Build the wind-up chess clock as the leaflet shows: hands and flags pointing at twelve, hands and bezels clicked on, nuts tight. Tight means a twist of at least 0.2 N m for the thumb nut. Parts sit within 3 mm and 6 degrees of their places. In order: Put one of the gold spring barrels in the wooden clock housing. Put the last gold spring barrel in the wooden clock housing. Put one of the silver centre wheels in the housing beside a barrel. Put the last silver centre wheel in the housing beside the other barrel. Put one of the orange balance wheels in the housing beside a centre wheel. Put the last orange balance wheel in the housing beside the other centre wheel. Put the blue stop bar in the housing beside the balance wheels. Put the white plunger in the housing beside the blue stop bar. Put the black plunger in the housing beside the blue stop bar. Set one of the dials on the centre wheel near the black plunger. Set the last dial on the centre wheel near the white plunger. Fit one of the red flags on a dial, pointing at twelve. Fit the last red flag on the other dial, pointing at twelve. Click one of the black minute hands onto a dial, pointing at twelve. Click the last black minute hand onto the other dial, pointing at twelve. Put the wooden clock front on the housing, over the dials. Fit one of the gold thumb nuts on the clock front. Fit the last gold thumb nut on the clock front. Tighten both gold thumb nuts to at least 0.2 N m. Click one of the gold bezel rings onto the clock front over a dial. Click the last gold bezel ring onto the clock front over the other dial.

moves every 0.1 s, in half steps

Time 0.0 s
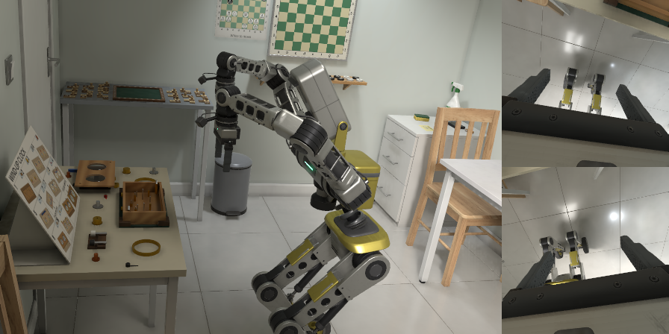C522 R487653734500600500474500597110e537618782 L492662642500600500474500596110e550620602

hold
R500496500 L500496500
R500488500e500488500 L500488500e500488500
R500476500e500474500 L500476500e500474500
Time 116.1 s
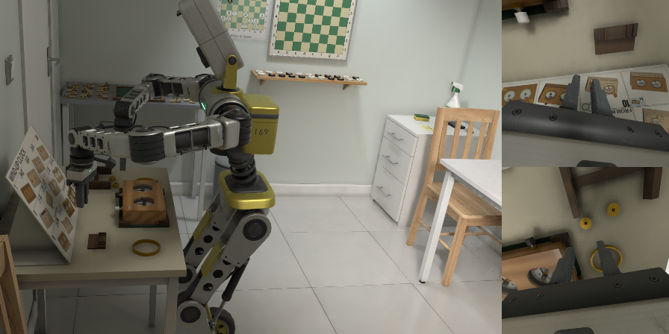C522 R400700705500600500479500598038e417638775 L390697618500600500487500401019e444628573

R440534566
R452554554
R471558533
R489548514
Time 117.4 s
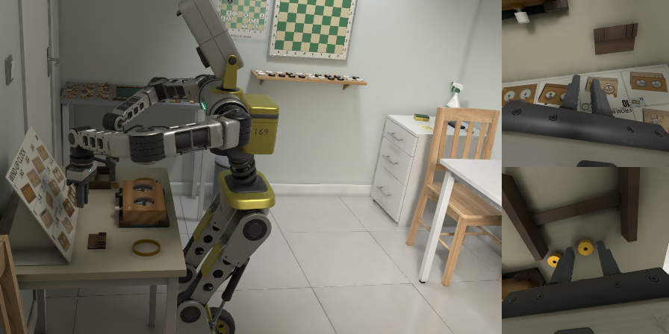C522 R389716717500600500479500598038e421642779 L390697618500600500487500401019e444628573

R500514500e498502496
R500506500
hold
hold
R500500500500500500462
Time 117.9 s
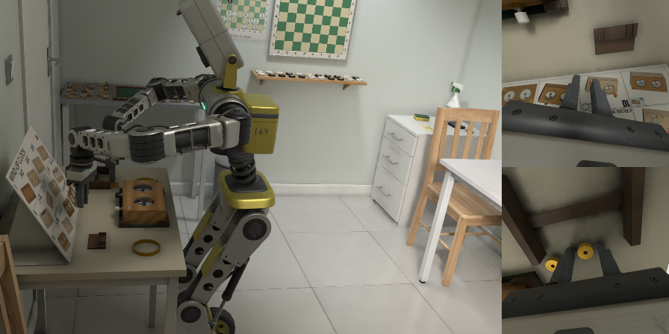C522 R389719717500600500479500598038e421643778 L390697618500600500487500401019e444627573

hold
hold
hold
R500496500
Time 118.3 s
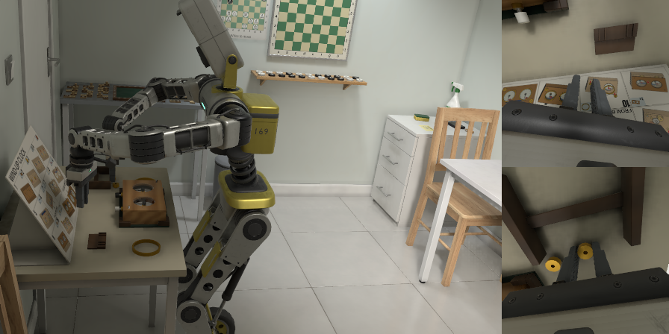C522 R389719717500600500479500598023e421643778 L390697618500600500487500401019e444627573

R500474500
R504450498
R514428492
R529418483
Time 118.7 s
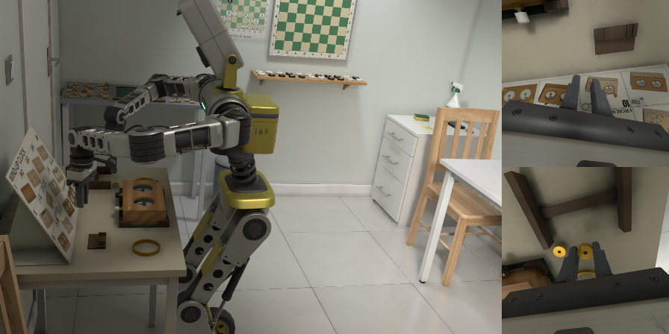C522 R391707716500600500479500598023e421639780 L390697618500600500487500401019e444627573

R551428471
R571450462
R585472455
R588486452
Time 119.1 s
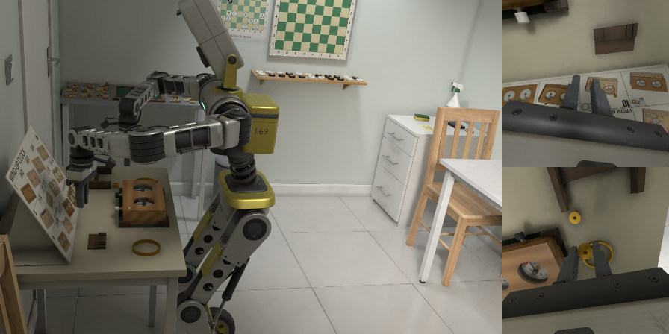C522 R407697708499600500479500598023e420637779 L390697618500600500487500401019e444627573

R590492451
R590492451e469508455
R590492451
R584492454
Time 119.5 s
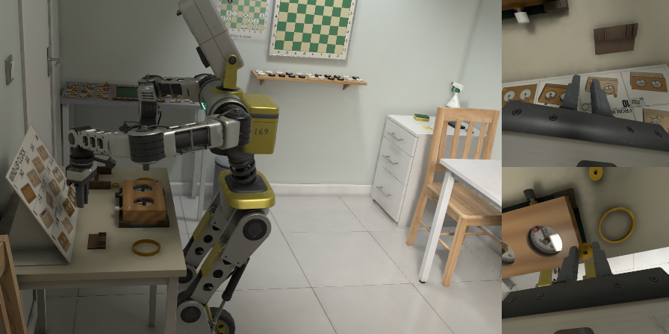C522 R426696697499600500479500598023e413639770 L390697618500600500487500401019e444628573

R567494464
R548496474
R525498487
hold
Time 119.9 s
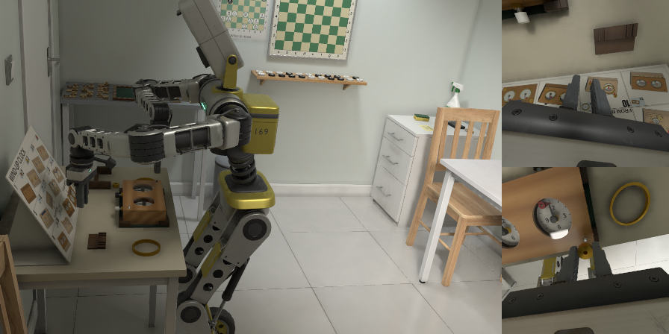C522 R434695693500600500479500598023e409642760 L390697618500600500487500401019e444627573

hold
R500500500
R500502500
R500518500
R500532500
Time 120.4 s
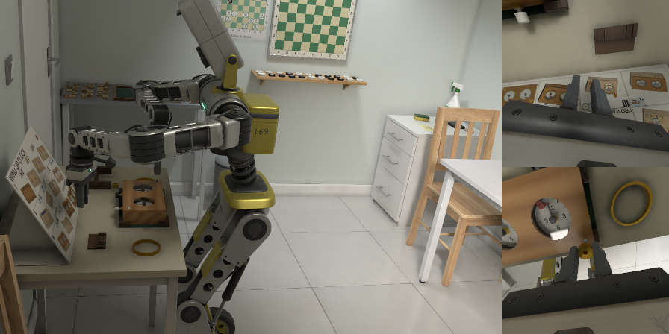C522 R434697693500600500479500598023e409643760 L390697618500600500487500401019e444627573

R500532500
R498524501
R498520501
R500518500
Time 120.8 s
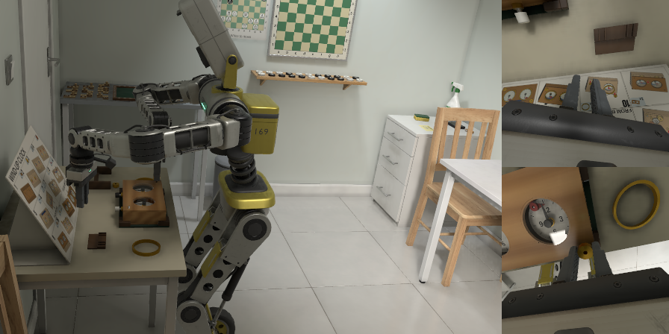C522 R434703693500600500479500598023e410646761 L390697618500600500487500401019e444627573

R500512500
hold
hold
R500502500500500500510
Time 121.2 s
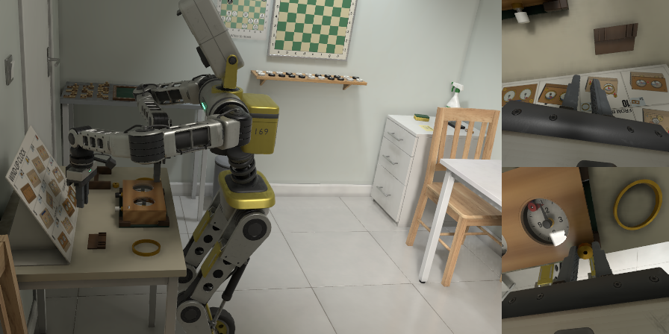C522 R434703693500600500479500598024e411646761 L390697618500600500487500401019e444627573

R500502500500500500508
hold
hold
R500486500
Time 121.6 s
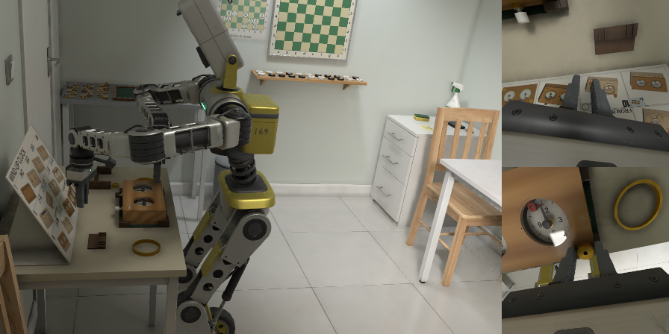C522 R434704693500600500479500598031e411646761 L390697618500600500487500401019e444628573

R498464501
R476456506500500500507
R441468515
R414488523
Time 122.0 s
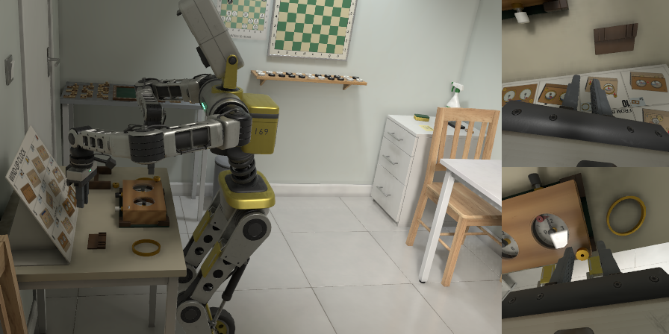C522 R426696695500600500479500598038e411641764 L390697618500600500487500401019e444627573

R405500527
R403506528
R403510528
R410522525
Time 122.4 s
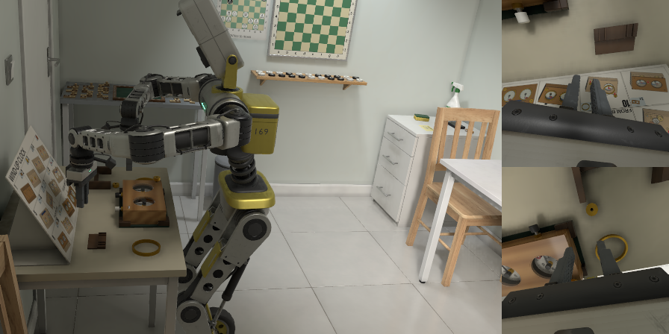C522 R405698701500600500479500598038e414638772 L390697618500600500487500401019e444627573

R422542522
R444554516
R471552509
R492538501
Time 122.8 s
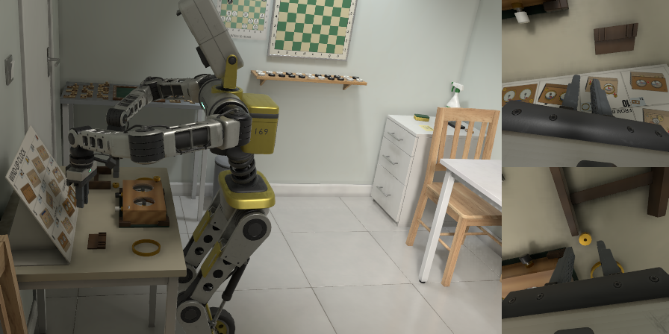C522 R395708703501600500479500598038e415641772 L390697618500600500487500401019e444627573

hold
R500504500
hold
hold
R500518500
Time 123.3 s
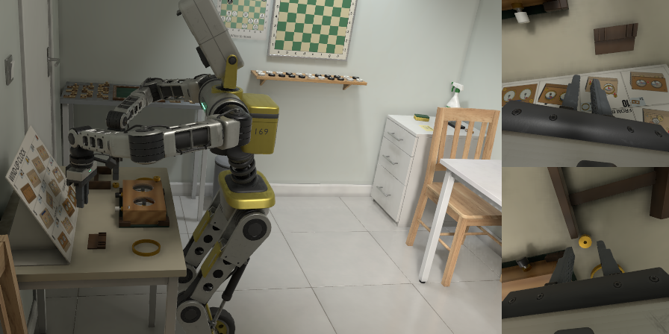C522 R395710703500600500479500598038e415642772 L390697618500600500487500401019e444627573

R500536500
R500544500
R500540500
R500524500
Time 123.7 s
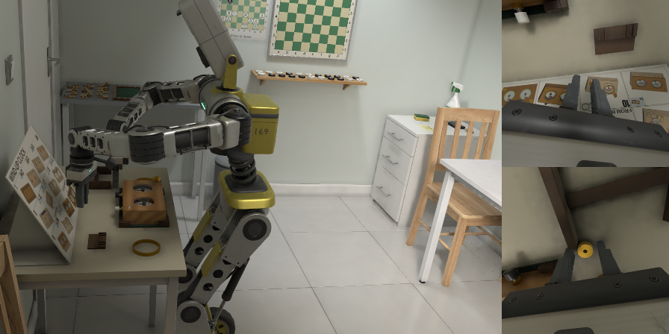C522 R395718704500600500479500598038e416646770 L390697618500600500487500401019e444627573

hold
hold
R500500500498500501462
R500500500
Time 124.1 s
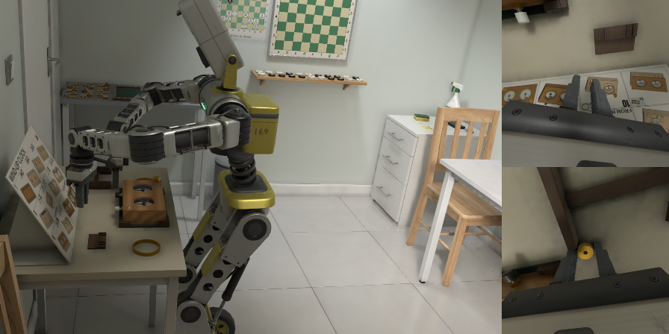C522 R395719703500600500479500598024e416646770 L390697618500600500487500401019e444627573

R500500500500500500500
hold
R500496500
R500476500
R500452500
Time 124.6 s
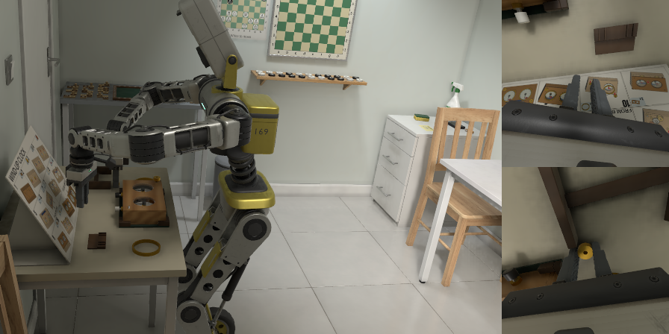C522 R395718703500600500479500598023e416645771 L390697618500600500487500401019e444628573

R502430495
R507422486e488462499
R516432458
R526450430
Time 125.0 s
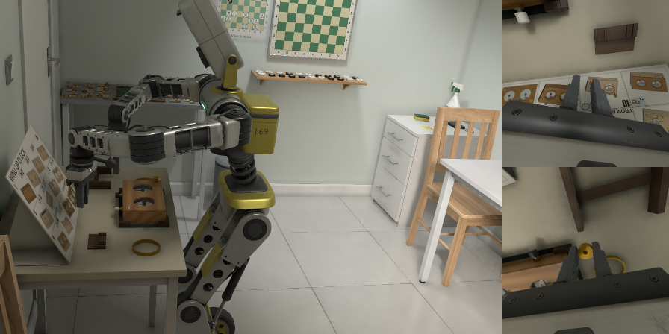C522 R397702699500600500479500598023e413639769 L390697618500600500487500401019e444628573

R533472411
R537486405
R538494404
R538494402
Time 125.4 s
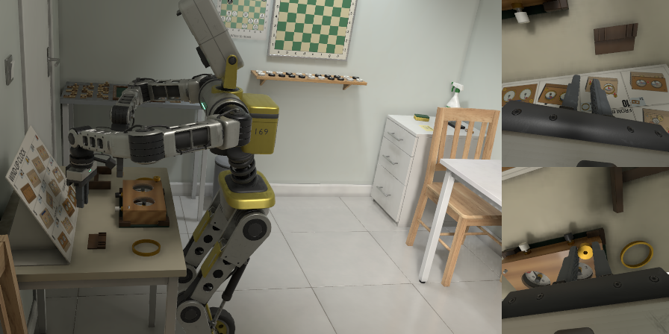C522 R404698680500600500479500598023e406640752 L390697618500600500487500401019e444628573

R538494402
R536492403
R537494405
R538494402
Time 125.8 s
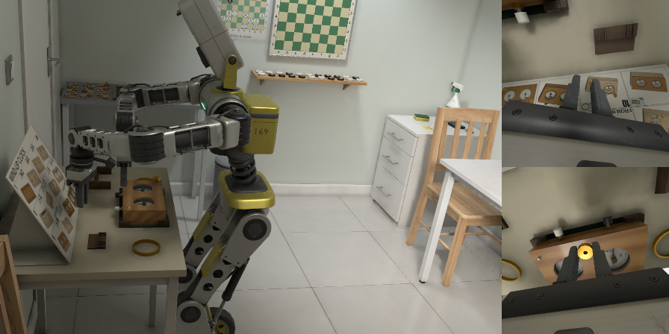C522 R412696659500600500479500598023e403641730 L390697618500600500487500401019e444628573

R537494405
R534494410
R529494428
R521496449
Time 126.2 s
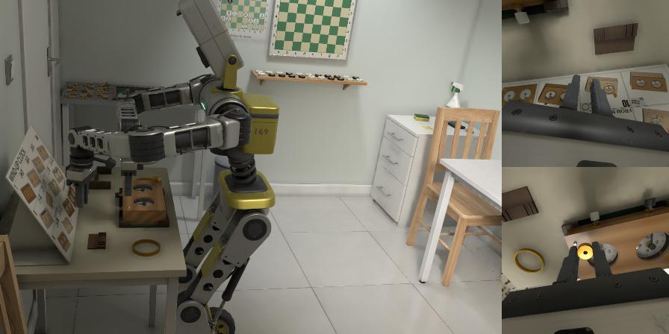C522 R420695640500600500479500598023e406641711 L390697618500600500487500401019e444628573

R508498474
hold
hold
R500500500
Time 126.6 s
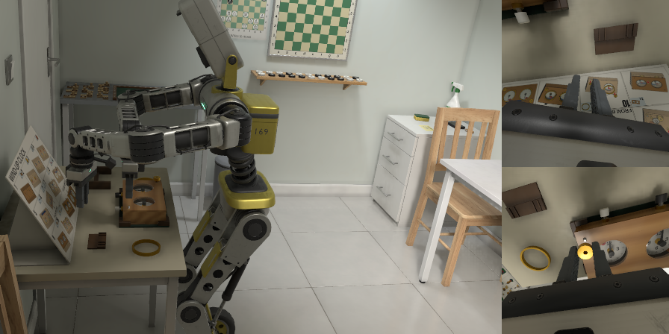C522 R421695637500600500479500598023e407641708 L390697618500600500487500401019e444628573

R500502500
R500518500
R500532500
R502532499
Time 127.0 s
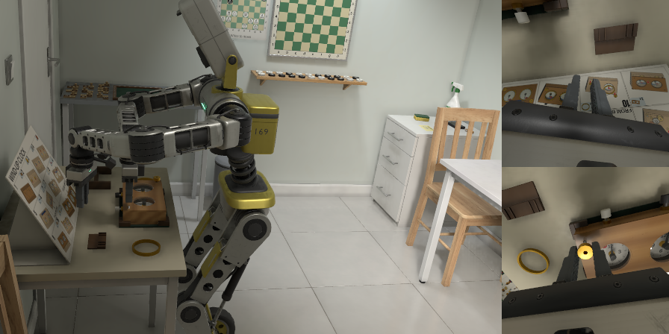C522 R421699637500600500479500598023e407642708 L390697618500600500487500401019e444628573

R500526500
R500520500
R500518500
R500512500
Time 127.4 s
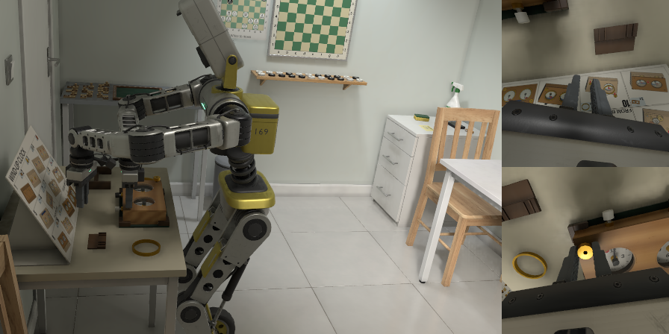C522 R421703637500600500479500598023e408645708 L390697618500600500487500401019e444628573

hold
hold
R500502500500500500510
R500502500500500500508
hold
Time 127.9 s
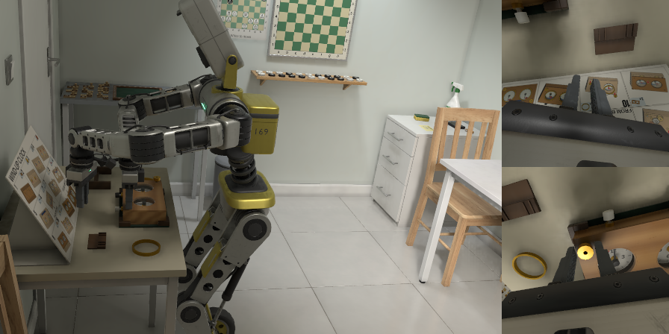C522 R421704637500600500479500598031e408645708 L390697618500600500487500401019e444628573

hold
R500486500
R500464500
R504454520500500500505 L512500508500500500517
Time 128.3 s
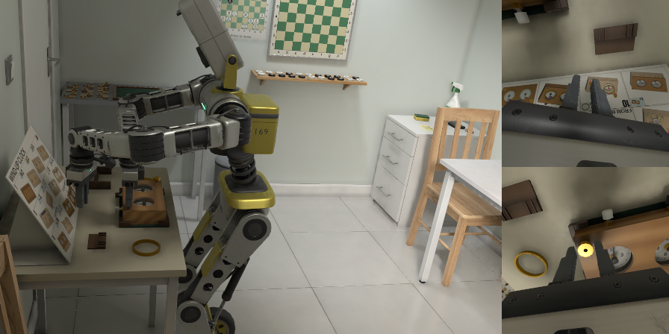C522 R421700637500600500479500598031e407643708 L390697618500600500487500401019e444628573

R512462552 L536500521
R518478580 L562500536
R524494592 L581498549
R524504599 L592500555
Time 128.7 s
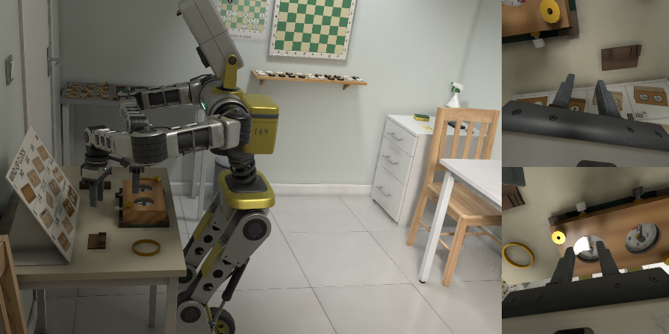C522 R424695651500600499479501598036e404641721 L401697625500600500487499401036e446627571

R525506601 L595500556
R525508601 L584500550
R525508601 L565500539e496496502
R525508601e516508591 L542502525
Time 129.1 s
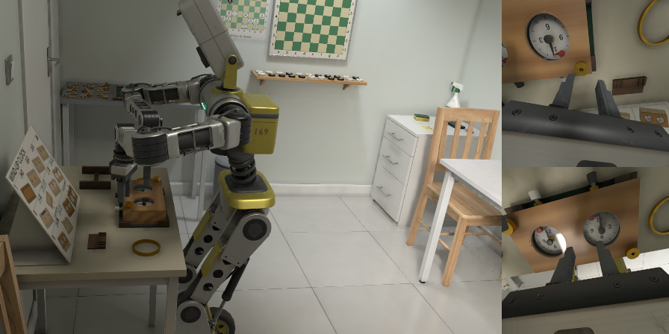C522 R429696670500600499479501598036e404642741 L417697635499600499487499401036e446627571

R526506598 L518500512
R522506584
R515504563
R508504538
